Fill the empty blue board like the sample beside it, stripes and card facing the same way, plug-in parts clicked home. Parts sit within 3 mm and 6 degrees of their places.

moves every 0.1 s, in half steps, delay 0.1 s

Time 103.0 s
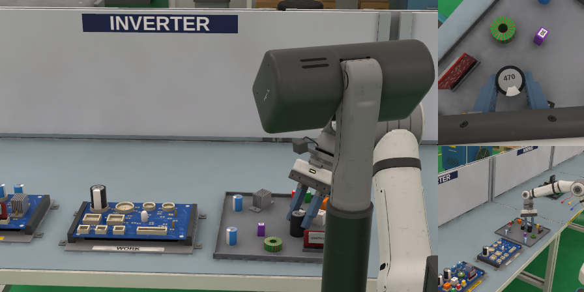C522 R540686590461585465435501576033e568602524

R496472501
R475454503500508500500
R452448509500520500500
R439458510501530502500
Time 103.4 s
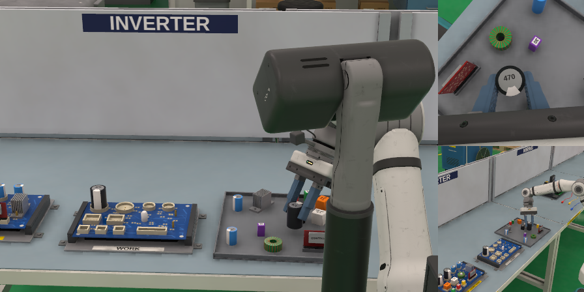C522 R537680591459585467438501578033e568601522

R439474513501536502500
R443486513500540500500
R446492513500540500500
R447494512500540500500
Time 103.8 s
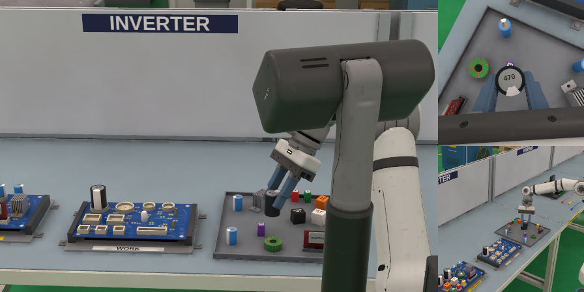C522 R525675593453585478460501592033e565598518

R449496511501540502500
R450496512501540502500
R450496512500540500500
R449496514500540500500
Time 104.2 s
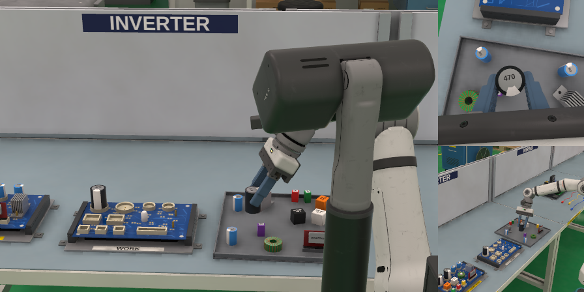C522 R514674596448585493487500599033e562595514

R450496512500540500500
R452496511500540500500
R452498511500540500500
R450496512501540502500
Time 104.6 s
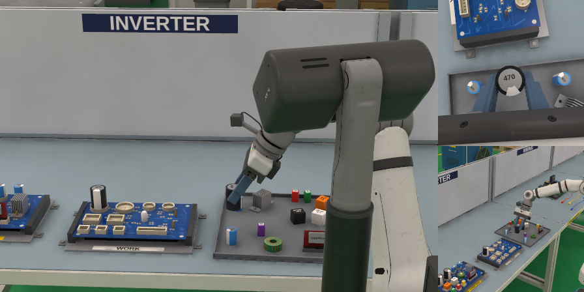C522 R504674598449586508516501599033e559593510

R453494513501540502500
R453496513500540500500
R452496511500540500500
R452496511500540500500
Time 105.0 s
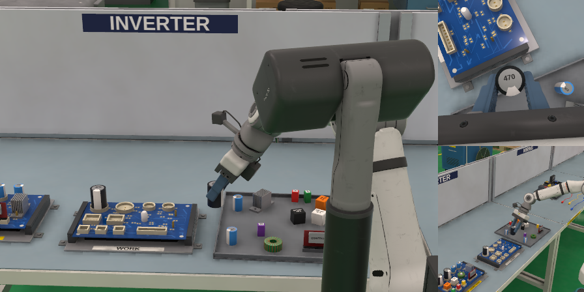C522 R494673601453585522543500590033e555592507

R454496510500540500500
R455498512500540500500
R455496512500540500500
R455496512500540500500
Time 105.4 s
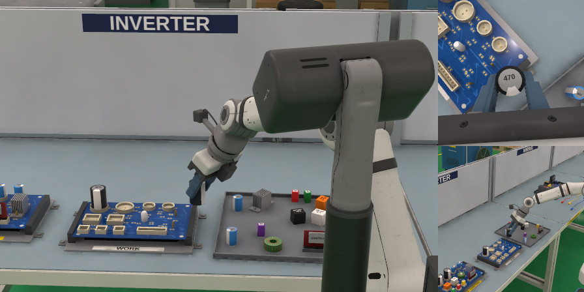C522 R484673603461586535567500575033e550593505

R454496510501540502500
R454496510501540502500
R455496509500540500500
R455496509500542500500
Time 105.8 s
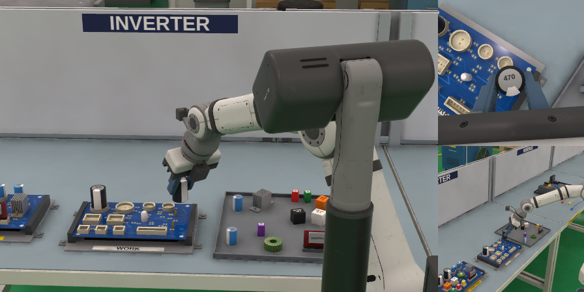C522 R475672606472585544585500553033e543595506

R455496509500542500500
R455496509501540502500
R457496508501540502500
R457498508500540500500
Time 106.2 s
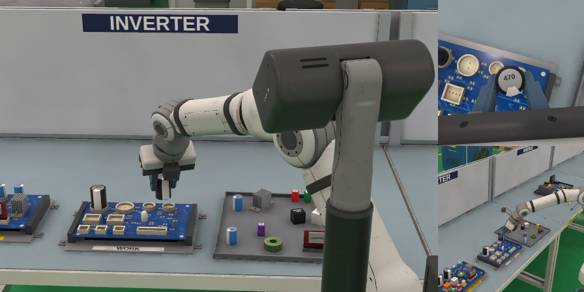C522 R466671608486585551596500527033e534600508

R454498507500540500500
R452500509500540500500
R450500508501540502500
R439510510501536502500
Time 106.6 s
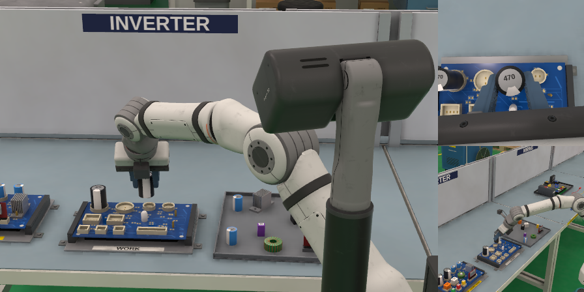C522 R456671609501585552600499499033e523609513

R436518510500528500500
R453528506500516500500
R478526503
R496514501501502502500
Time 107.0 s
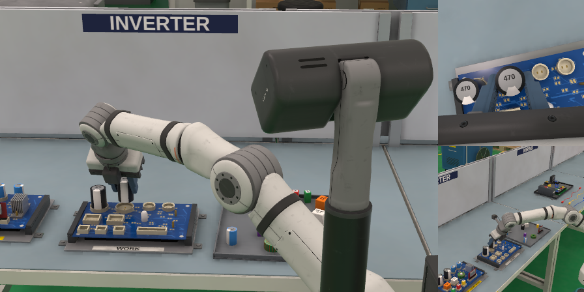C522 R446676611510585551598499481033e510625518

hold
hold
R500498500
hold
hold
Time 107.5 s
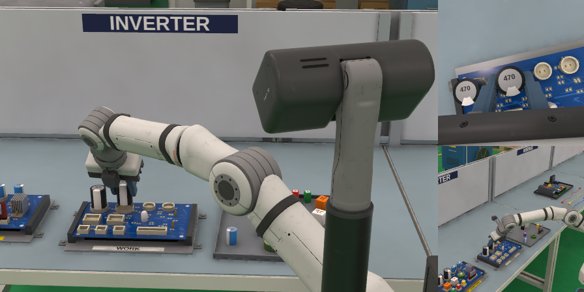C522 R445677611510585552598500481033e509626519

R499504498
R498508497501500497500
R499510498
R499510498
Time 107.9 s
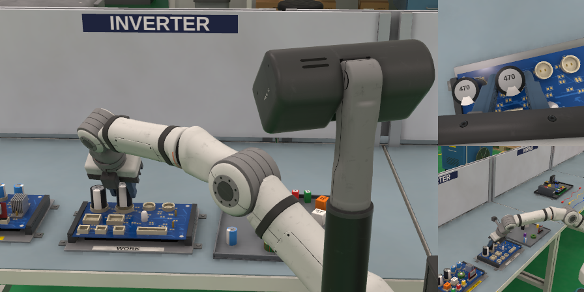C522 R445678611511585552598499481033e509626519

R500512500498500501500
R500516500
R500524500496500501500
R500532500
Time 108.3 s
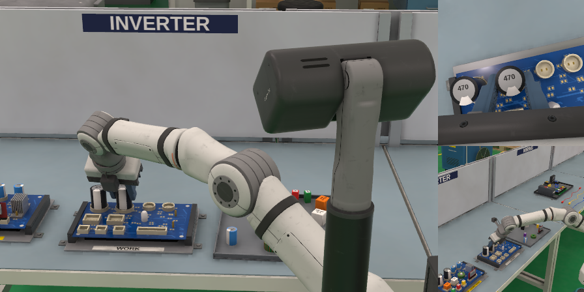C522 R445679611510585552598500481033e508626519

R500540500493500500500
R499546498
R499548498490500500500
hold
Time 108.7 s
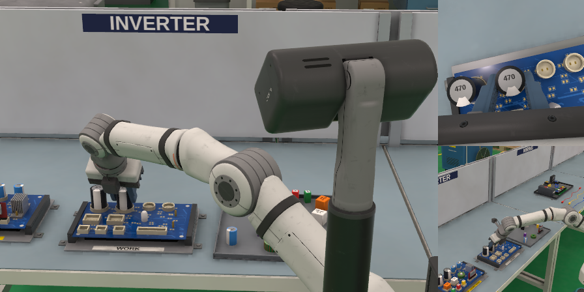C522 R445680611510585552598500481034e509626519

R499530498494500499500
R499516498
R500504500497500499500
R500496500499500498500
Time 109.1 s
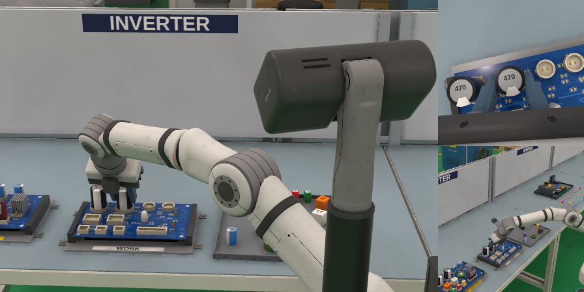C522 R445680611510585552598500481033e509626519

R500494500
R500492500
R500492500502500499500
hold
hold
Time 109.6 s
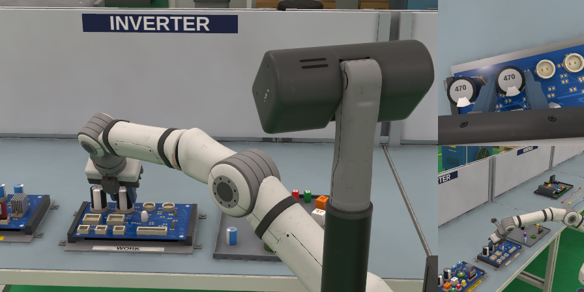C522 R445680611511585551598499481033e509626519

R500494500502500499510
R500494500502500499506
hold
hold
R500502500500500500500
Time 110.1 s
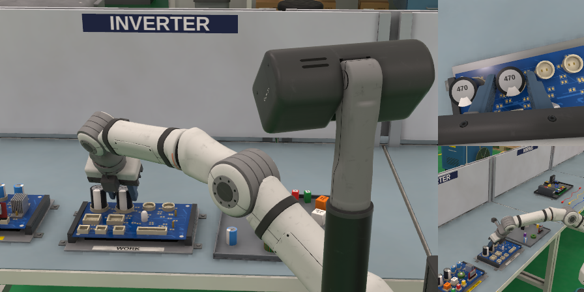C522 R445679611511585551598499481039e508626519

hold
hold
R500490493
R497478485
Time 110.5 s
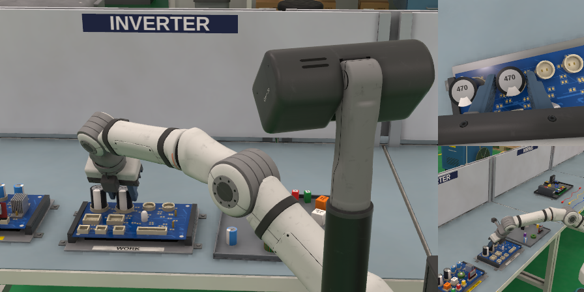C522 R445680611511585551598499481039e509626519

R495458475
R500448468500502500500
R531448474500508500500
R569464487500516500491
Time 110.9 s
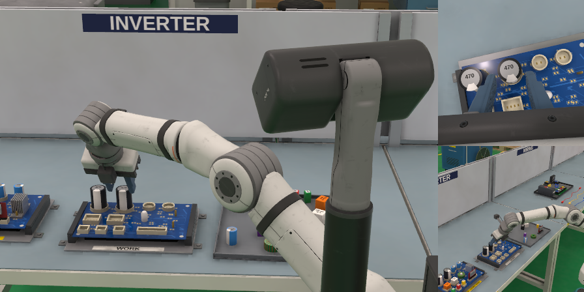C522 R445671606511585551598499480039e509623516

R595488505500526500500
R605506515502534499500
R610516522502536499500
R611518523502536499500
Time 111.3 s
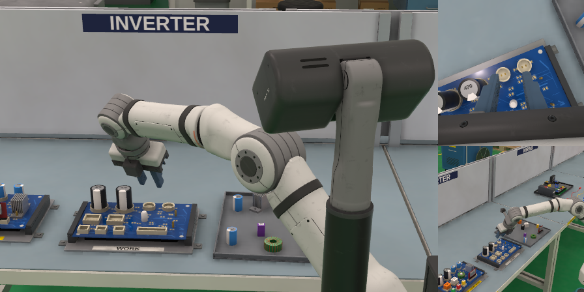C522 R464669607521585549592499462030e518613513

R610516522500538500500
R607518521499538498500
R607520521501538497500
R605522522502536499500
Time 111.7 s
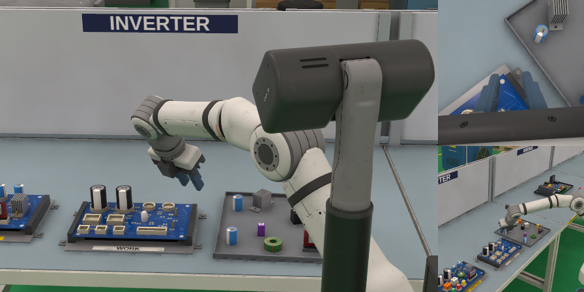C522 R487673611533584542579499439030e526609516

R594528523502530499500
R578532522500520500500
R549530515499510498500
R527522511500504500500
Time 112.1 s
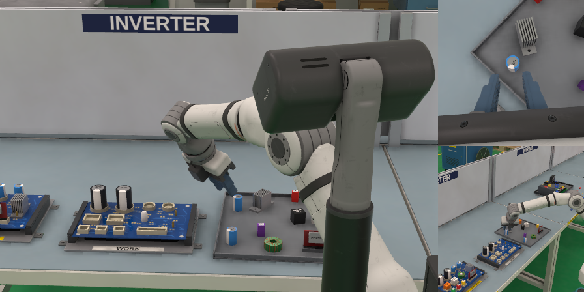C522 R505679616541584536567499425030e532609520

R509512506
hold
hold
hold
hold
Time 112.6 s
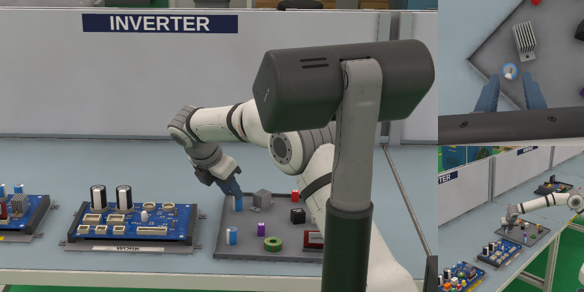C522 R507681617541584536566499425030e533609521

R501506502
R505514507
R510524510
R512528514
R511526512
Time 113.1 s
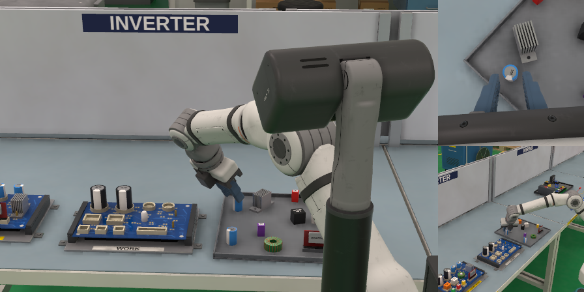C522 R508684618541584535566499425030e533610522

R508518509499502498500
R505508504
R503502501500500500500
hold
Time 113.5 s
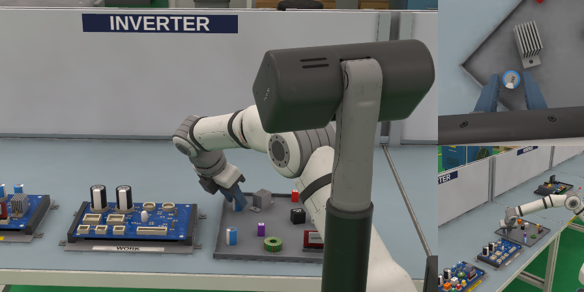C522 R509688620542584535565498424030e532612524

R500500500500500500470
hold
R500500500
hold
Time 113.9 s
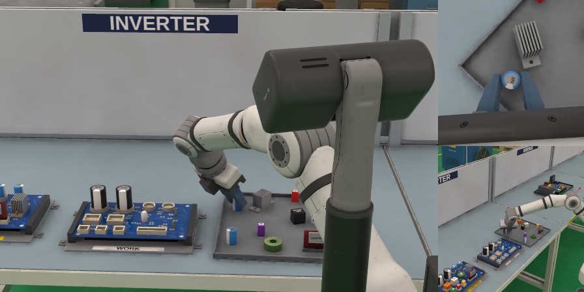C522 R509688620542584535565498424022e533612524

hold
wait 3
R500486500
R497474499500498500500
R487466499501486502500
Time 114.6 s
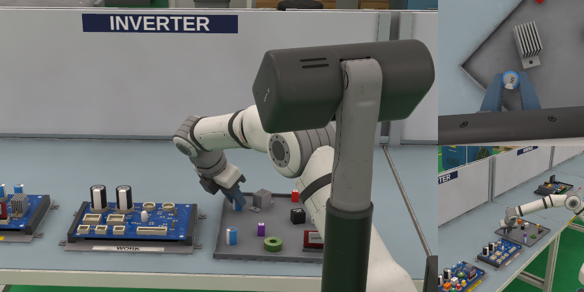C522 R509687620542584535566498424020e533612524

R477468499500474500500
R473474499500466500500
R471482500500462500500
R474490501500460500500
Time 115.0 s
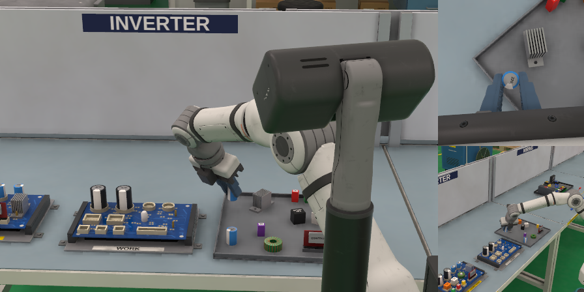C522 R506681620536584541576499435020e534608521

R474490501500460500500
R474492501500460500500
R473492499501460502500
R474494498501460502500
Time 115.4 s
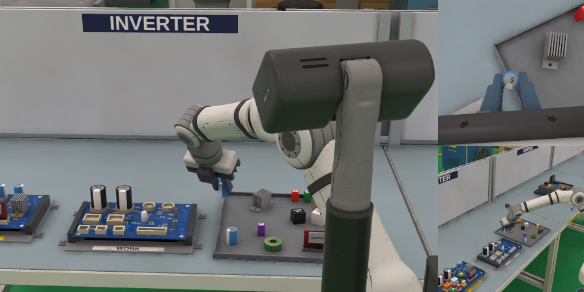C522 R500679620523584549591499459020e536604517

R474494498500460500500
R474494498500460500500
R472494498498460501500
R473494497498460501500
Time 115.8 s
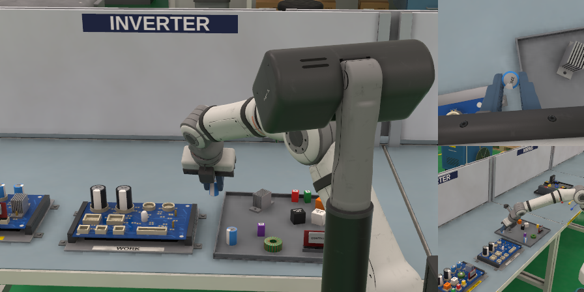C522 R495678620508584554599499487020e538601514

R473496497500460500500
R473496497500460500500
R473494497500460500500
R473496497500460500500
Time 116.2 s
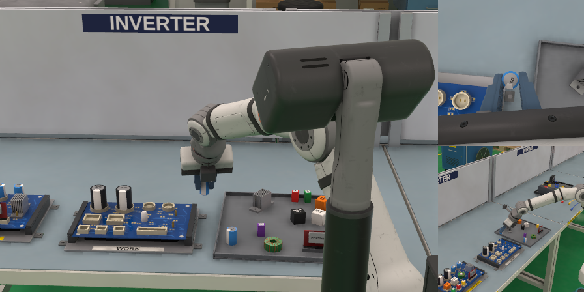C522 R489677619492584553599499515020e541600513

R473496497500460500500
R472496495500460500500
R472496495500460500500
R474494494500460500500
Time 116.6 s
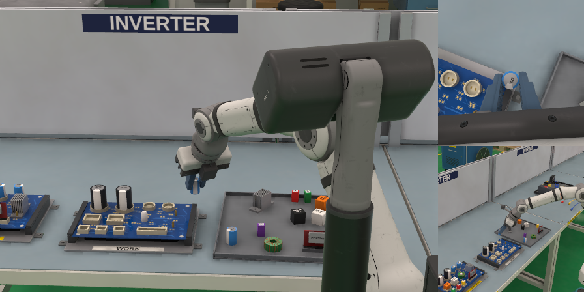C522 R483676619478584549591499542020e542599513

R475494495498460501500
R474496494498460501500
R474496494500460500500
R475496493500460500500
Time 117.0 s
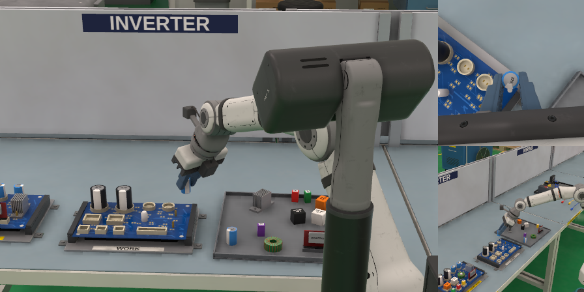C522 R478675617465585540575500566020e542601515

R475496493501460502500
R475496493501458502500
R475496493500458500500
R475498493500460500500
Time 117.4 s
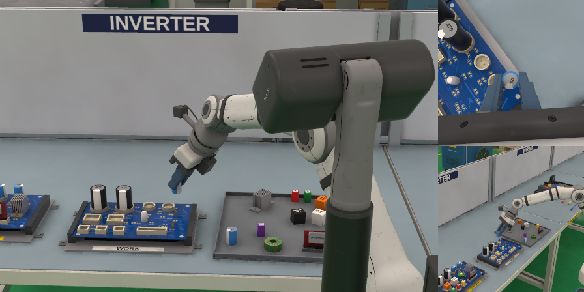C522 R473675616454584529554500584020e542603519

R475498493500460500500
R477498491500460500500
R477498491500460500500
R477498491500460500500
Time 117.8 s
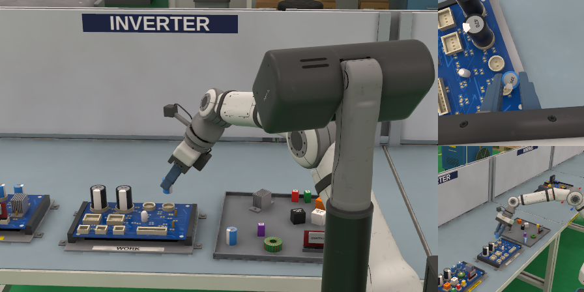C522 R468674614448584515527500596020e540608524

R477498491500460500500
R477500491500460500500
R477502491500462500500
R474508491500464500500
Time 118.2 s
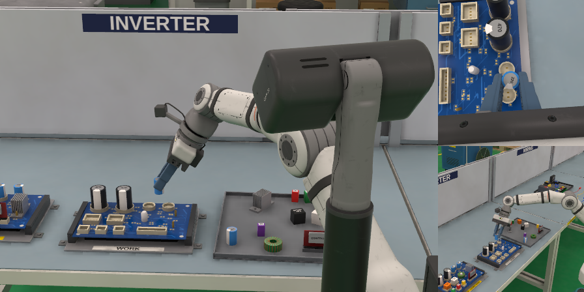C522 R463674613446584499499500600020e537615531

R473514492498468501500
R478520493498478501500
R488522496500488500500
R496514498
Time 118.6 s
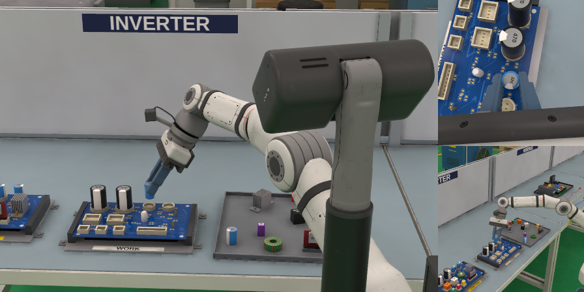C522 R458677611448584487477501597020e533625537

hold
hold
hold
R500504500501502502500
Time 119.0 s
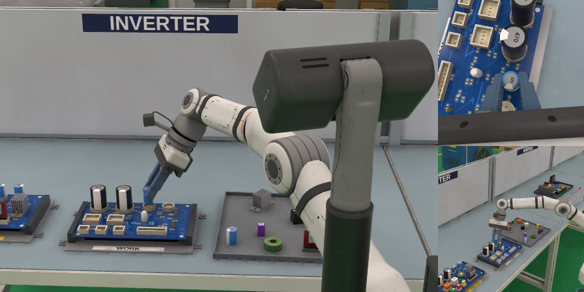C522 R458679611448584486475500597020e532626537

R500508500
R503510501499502503500
R503510501
R500512500500500500500
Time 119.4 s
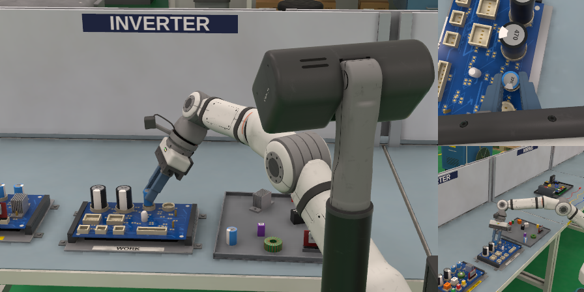C522 R458680611447584487476500597020e533625537

R500516500501500497500
R500524500501500494500
R500534500
R501540502500500493500
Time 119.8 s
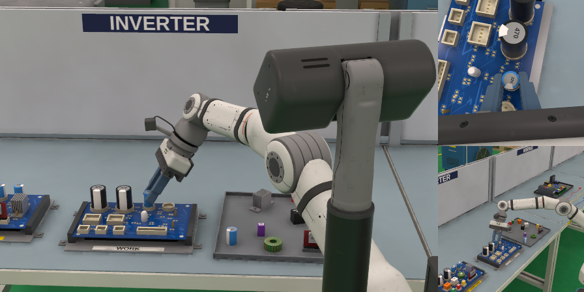C522 R458681611447584488476499597020e533625537

R501546502
R501542502500500493500
hold
R501530502498500494500
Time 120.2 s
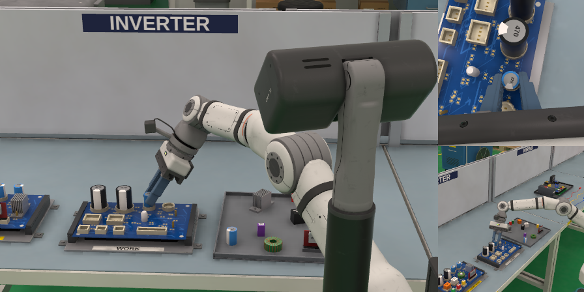C522 R458682611447584488476499597020e532625537

R501516502498500497500
R500506500499500498500
R500496500498500501500
R500494500
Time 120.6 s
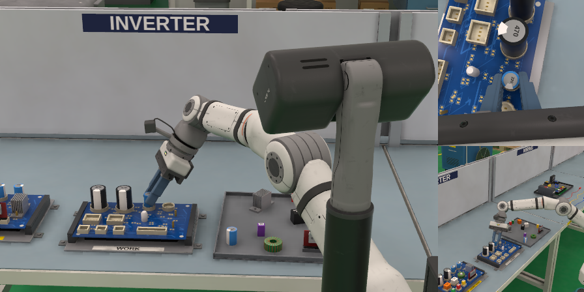C522 R458682611447584488476499597020e533625536

hold
hold
R500494500500500500510
R500494500500500500506
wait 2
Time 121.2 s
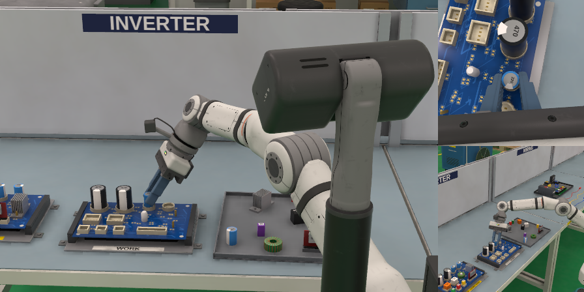C522 R458682611447584487476500597022e533625537

hold
hold
hold
R508490502
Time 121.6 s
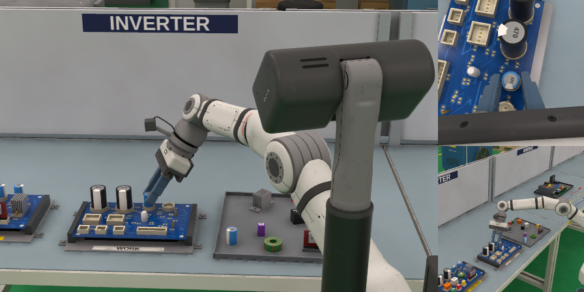C522 R458682611447584487476500597026e533625537

R517476503
R533454502501504502500
R542444498500512500500
R542454490500524500500
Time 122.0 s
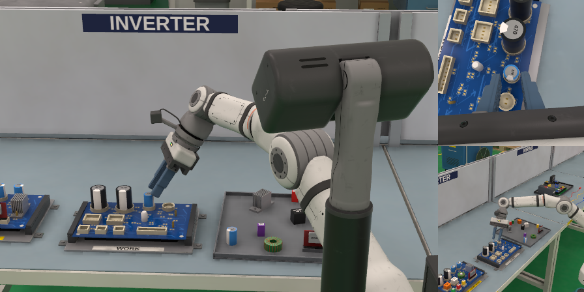C522 R462676611446584488478500598026e535623536

R532478483500534500504
R524494481499538498500
R520496484499540498500
R517500486499540498500
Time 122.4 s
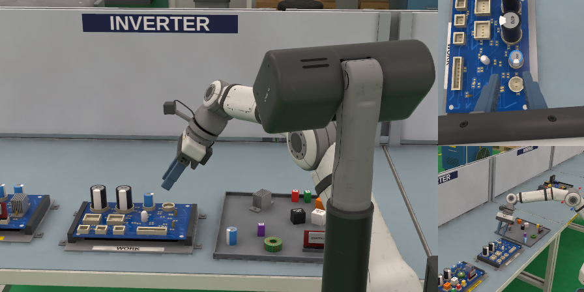C522 R469671609445584501502500600030e541610526

R516500484502540499500
R516500484502540499500
R517502483499540498500
R519502485499540498500
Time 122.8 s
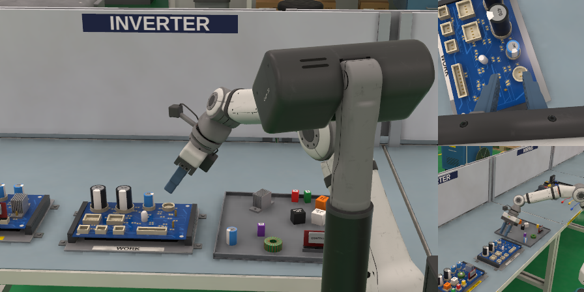C522 R472671605448584517530500595030e544601516

R519502485500540500500
R517502483500540500500
R517502483499540498500
R517502483499540498500
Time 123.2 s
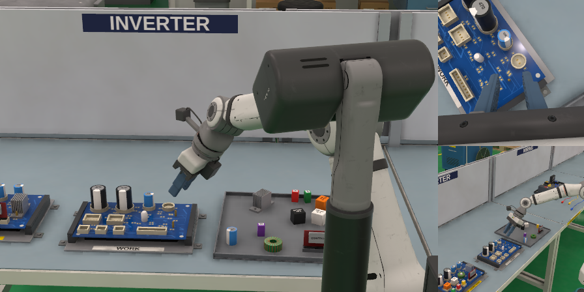C522 R476672602455584530556500583030e546595508

R517502483499540498500
R519502482500542500500
R518502480500542500500
R521504481500540500500
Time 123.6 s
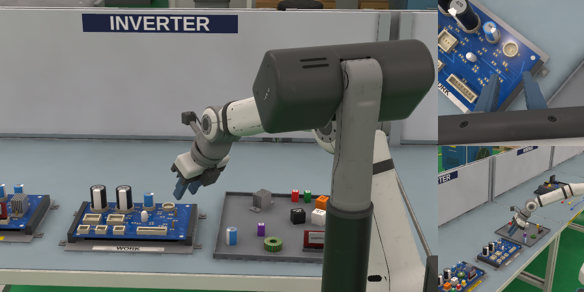C522 R480672599466585541577500563030e547592501

R521504481497540499500
R519504482497542499500
R518502480499542498500
R520504479500542500500
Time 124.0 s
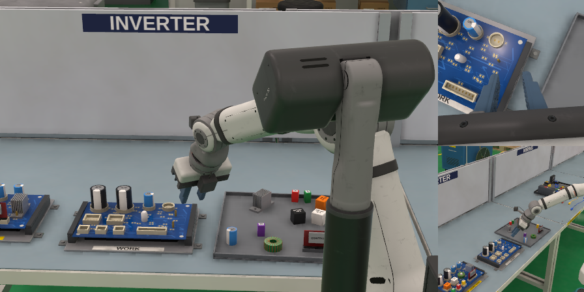C522 R484673595480585549592500539030e547590496

R521504481500542500500
R521502481498540501500
R520502479498540501500
R521504478500542500500
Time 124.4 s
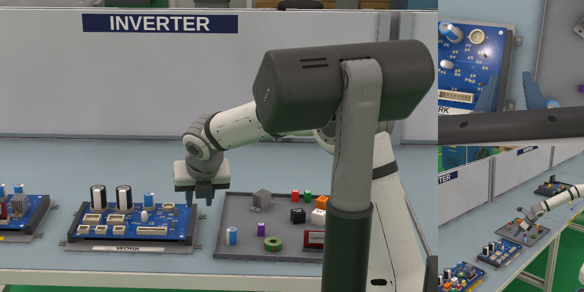C522 R488674591494585552599500511030e546589494

R521504478499542498500
R520504479497540499500
R521504478498540501500
R521506478500540500500
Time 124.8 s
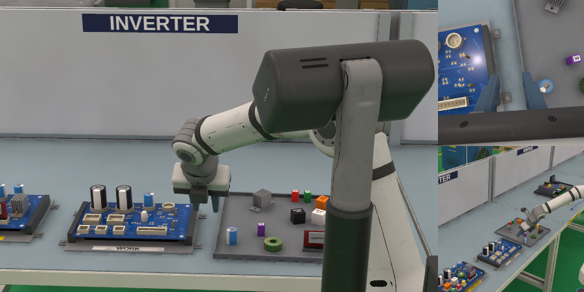C522 R492674586509586551598500482030e545589492

R520508476500540500500
R521508478499542498500
R523508477497540499500
R523514477498538501500
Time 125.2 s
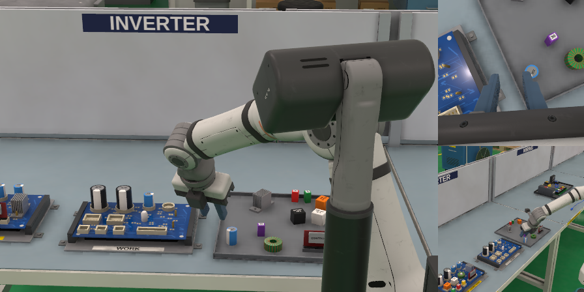C522 R497676582524585546589500454030e543590493

R527518479500534500500
R524524489500522500500
R518524498500510500500
R510516500500504500500
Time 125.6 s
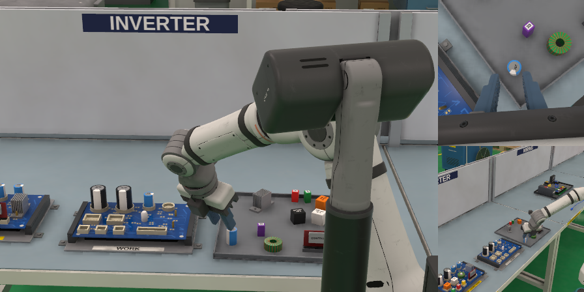C522 R501680578532586540578500438030e541590494

R503506501
hold
hold
R502504503
R507512507
